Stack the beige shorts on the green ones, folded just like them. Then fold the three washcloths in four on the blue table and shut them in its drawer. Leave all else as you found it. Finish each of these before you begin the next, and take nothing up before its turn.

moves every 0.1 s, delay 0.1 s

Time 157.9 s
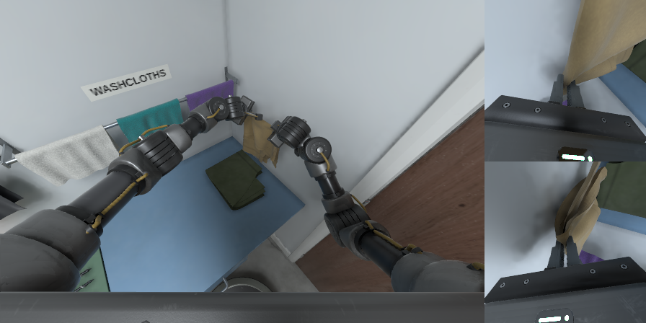C551 R535624389494564577434555449007e575627292 L509624424531558575450577461009e445585322 E500550

hold
hold
hold
hold
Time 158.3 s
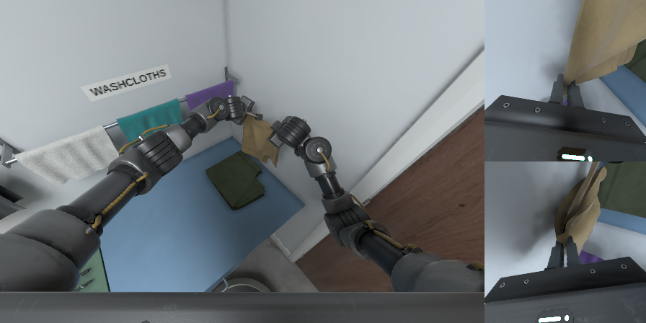C551 R535624389494564577434555449007e575627292 L509624424531558575450577461009e445585322 E500550

R501499500501500500500 L500496501501500499500
R502498501 L502493502502500498500
R503496503502499501500 L503488505504500496500
R503496503 L504487506504500495500
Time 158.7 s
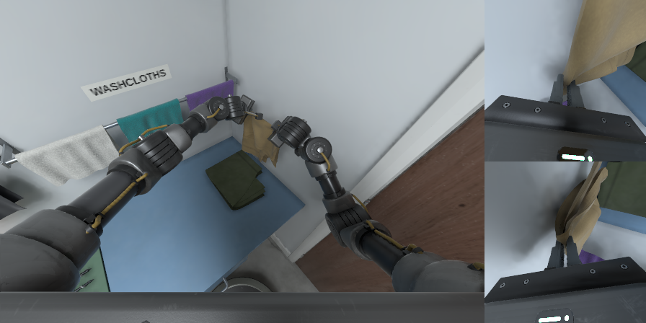C551 R536624390494563577434556449007e576627292 L509623425532556576451579462009e445585322 E500550

R502501502501499501500 L503494504504500495500
R501507500500499501500 L501503502
R500511499 L499512500501500499500
R499512498500500501500 L497514499
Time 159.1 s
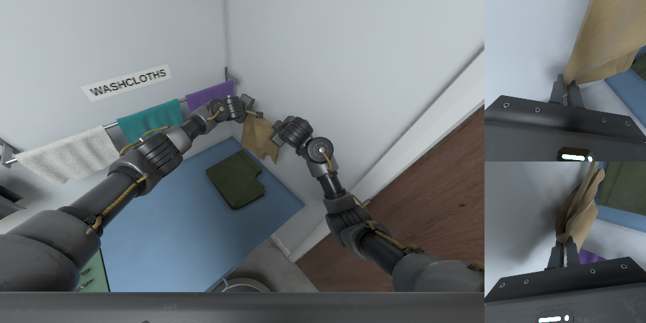C551 R536625391492562578434555449007e576627291 L510622426535552578455582465009e445586322 E500550

R498513497500500501500 L496515497499500501500
R497513495499500502500 L495515496
R495513494 L493514494499500502500
R493512493498500502500 L491514493e490507499
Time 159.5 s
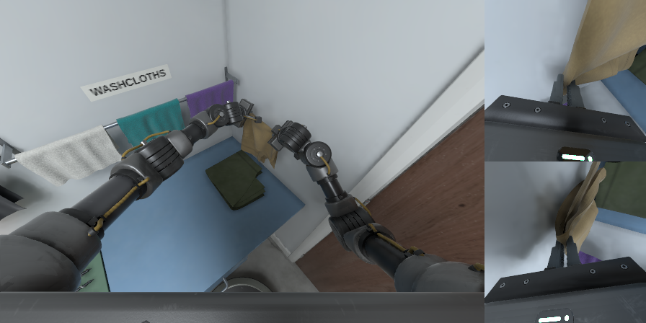C551 R535630390490563577433554448007e578628290 L509627425534553578454582464009e445589321 E500550

R492512492 L490513493499500502500
R491512492498500502500 L491512493499500501500
R492512492499500502500 L490512492499500501500
R492512492498500502500 L491511492499500501500
